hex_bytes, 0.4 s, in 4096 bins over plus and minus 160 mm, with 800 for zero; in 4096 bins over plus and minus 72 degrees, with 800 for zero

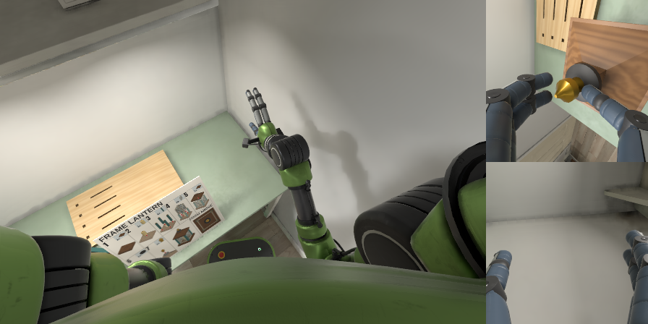R 32 532 445, -38 7 92, -3 -100 7, 126, tips 0 -75 146, 12 74 147, -12 74 147. L -616 738 -52, -40 77 50, 47 64 -61, 33, tips 0 26 145, 12 -25 147, -12 -24 146. Base. Head -8 64. Camera 1017, 0 90 44, 100 0 0

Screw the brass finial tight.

7FA7FF8008008008000008008008008008008008008008008427EE80A7FB4B3417BD6800800800800800800800800800800800800800800
